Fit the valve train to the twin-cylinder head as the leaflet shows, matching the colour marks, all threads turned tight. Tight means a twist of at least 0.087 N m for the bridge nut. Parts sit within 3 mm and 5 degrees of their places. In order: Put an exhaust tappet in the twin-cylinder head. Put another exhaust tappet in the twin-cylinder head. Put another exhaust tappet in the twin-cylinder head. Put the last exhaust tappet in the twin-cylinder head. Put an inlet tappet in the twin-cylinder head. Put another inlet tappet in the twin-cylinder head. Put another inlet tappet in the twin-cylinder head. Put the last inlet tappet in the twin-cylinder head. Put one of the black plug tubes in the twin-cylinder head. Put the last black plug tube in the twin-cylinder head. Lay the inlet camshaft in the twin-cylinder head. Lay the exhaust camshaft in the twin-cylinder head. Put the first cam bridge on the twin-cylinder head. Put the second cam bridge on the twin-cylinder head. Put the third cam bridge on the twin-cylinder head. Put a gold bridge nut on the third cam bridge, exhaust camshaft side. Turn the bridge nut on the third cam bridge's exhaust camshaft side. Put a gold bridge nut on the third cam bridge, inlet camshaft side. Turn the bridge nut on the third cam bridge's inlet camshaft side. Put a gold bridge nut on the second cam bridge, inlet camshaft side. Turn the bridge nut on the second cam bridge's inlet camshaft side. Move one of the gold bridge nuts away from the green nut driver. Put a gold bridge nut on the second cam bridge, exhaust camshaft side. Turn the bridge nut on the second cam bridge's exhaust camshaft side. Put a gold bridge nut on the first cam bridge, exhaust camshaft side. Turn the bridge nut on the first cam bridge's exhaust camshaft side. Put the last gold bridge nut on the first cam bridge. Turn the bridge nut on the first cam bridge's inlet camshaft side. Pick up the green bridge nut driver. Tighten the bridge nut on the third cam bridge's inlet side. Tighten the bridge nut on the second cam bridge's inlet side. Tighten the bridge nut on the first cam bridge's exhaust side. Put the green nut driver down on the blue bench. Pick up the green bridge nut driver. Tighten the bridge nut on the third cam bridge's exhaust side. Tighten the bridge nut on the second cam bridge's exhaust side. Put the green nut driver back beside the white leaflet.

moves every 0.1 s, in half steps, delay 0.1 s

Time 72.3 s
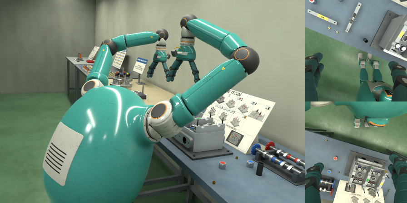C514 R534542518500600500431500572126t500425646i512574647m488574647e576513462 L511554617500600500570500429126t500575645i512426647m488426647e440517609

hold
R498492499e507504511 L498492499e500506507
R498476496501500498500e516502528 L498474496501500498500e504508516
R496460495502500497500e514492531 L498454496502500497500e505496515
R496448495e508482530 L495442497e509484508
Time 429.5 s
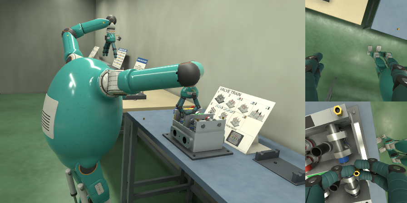C514 R549591561501600500401501489001t500489630i512505629m488510631e534530487 L426535707500600500562500422126t500575645i512426647m488426647e362506682

R494500504500604500500
R495498506500606500500
R495498506502606501500
R497498507502606501500
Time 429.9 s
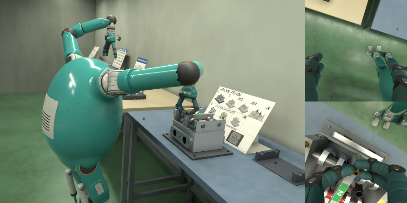C514 R548591561501600500423500564001t500489629i512505629m488510631e534529487 L426535707500600500562500422126t500575645i512426647m488426647e362506682

R497498507502604501500
R499498508500606500500e503494508
R500498509500606500500e503492508
R503498508500606500500e503496508
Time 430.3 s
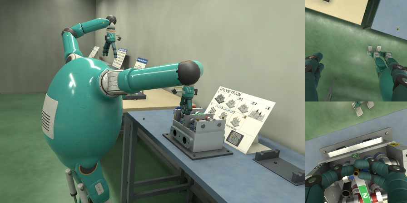C514 R547591562500600500492500600002t500489630i512505629m488510631e534529488 L426535707500600500562500422126t500575645i512426647m488426647e362506682

R503498508502604501500
R506498507502604501500
R506500505500606500500
R506498505500606500500
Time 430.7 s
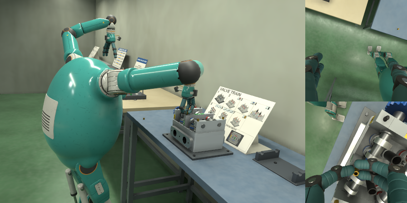C514 R548591563500600501566500575002t500489630i512505629m488509631e535528489 L426535707500600500562500422126t500575645i512426647m488426647e362506682

R509498504500606500500
R508498501500604500500e500492504
R509498500500604500500e497488501
R509498500500604500500
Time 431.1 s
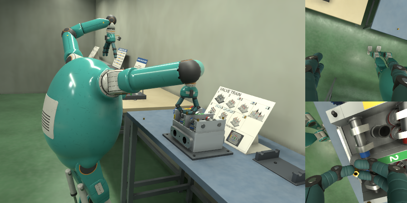C514 R549591564500600500600500505001t500489630i512505629m488509631e535528490 L426535707500600500562500422126t500575645i512426647m488426647e362506682

R508498497501606498500
R508498497501606498500
R506498496500606500500
R504498495500604500500
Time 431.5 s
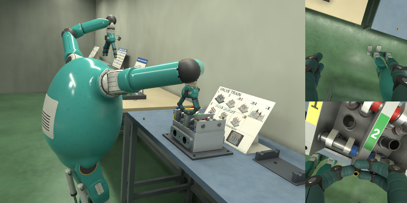C514 R550591563500600500573500432002t500489630i512505629m488509631e535527489 L426535707500600500562500422126t500575645i512426647m488426647e362506682

R504498495500596500500t500503499
R502498495500562500500t500501500m500499500
Rt500499500i500501500m500501500
Rt500498500i500503500m500502500
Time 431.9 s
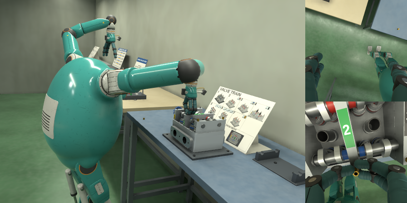C514 R550591562501600500525500403002t500489630i512505629m488510631e534527489 L426535708500600500562500422126t500575645i512426647m488426647e362506682

Rt500496499i500504500m500504499
Rt500496499i500505500m500505499
Rt500496500i500507501
Rt500499500i500506501m500502500
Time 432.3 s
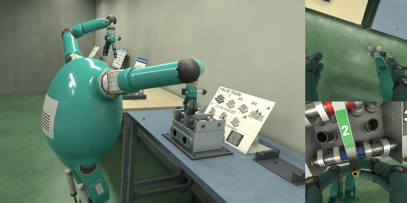C514 R551591562501600500525500403010t500484630i512509629m488514630e534527488 L426535707500600500562500422126t500575645i512426647m488426647e362506682

hold
hold
Ri500501500
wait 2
R496502489
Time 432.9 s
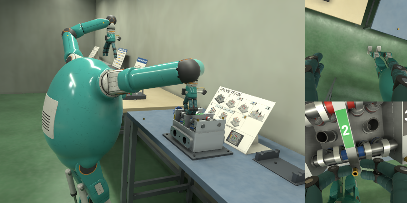C514 R551591562500600500525500403014t500484630i512514630m488515631e534527488 L426535707500600500562500422126t500575645i512426647m488426647e362506682

R496504480
R508504493
R516504509
R511502525t500503499
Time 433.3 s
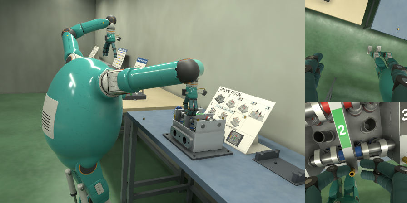C514 R551591561501600500525500403016t500482630i512515630m488515631e533527487 L426535708500600500562500422126t500575645i512426647m488426647e362506682

R497500531e514498526
R481498527e509494519
R468498516e503496508
R464502501m500493498e495496491
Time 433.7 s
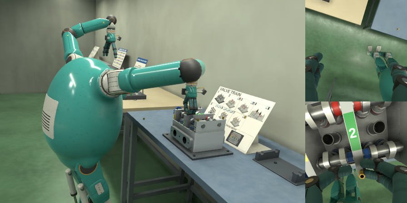C514 R550591565500600500525500403017t500484629i512515630m488522633e536527492 L426535707500600500562500422126t500575645i512426647m488426647e362506682

R473500488t500499500m500491497
R482500472m500494498
R489502462m500499499
R503500469m500501500
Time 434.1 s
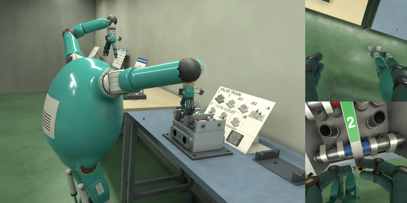C514 R547592562500600500525500403014t500484629i512515631m488513630e534526489 L427535708500600500562500422126t500575645i512426647m488426647e362506682

R526498486500502500500
R535500505
R534502518t500503499
R517502525
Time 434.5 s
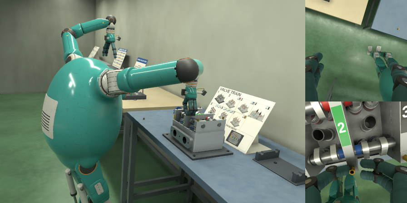C514 R551591561500600500525500403016t500481630i512515630m488514630e533527487 L426535708500600500562500422126t500575645i512426647m488426647e362506682

R495500531
R478498525
R468500516
R466500502m500494498
